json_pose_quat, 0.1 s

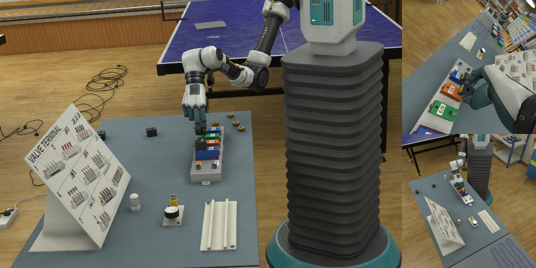R 565 -219 124, 0 1 -100, 87 49 1, 22, tips 15 29 124, 24 66 125, 6 66 125, -10 42 56, -22 42 51. Base. Camera 2030 822 795, -76 -54 -36, -55 83 -9
{"arm": {"position": [0.565, -0.219, 0.124], "rotation": [0.001, -0.504, -0.863, -0.004], "gripper": 0.022, "thumb": [0.015, 0.029, 0.124], "index": [0.024, 0.066, 0.125], "middle": [0.006, 0.066, 0.125], "ring": [-0.010, 0.042, 0.056], "little": [-0.022, 0.042, 0.051]}, "base": [0.000, 0.000, 0.000]}

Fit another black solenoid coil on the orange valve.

{"arm": {"position": [0.565, -0.219, 0.122], "gripper": 0.007, "thumb": [0.019, 0.061, 0.110], "index": [0.022, 0.049, 0.119], "middle": [0.005, 0.049, 0.118], "little": [-0.021, 0.042, 0.051]}}
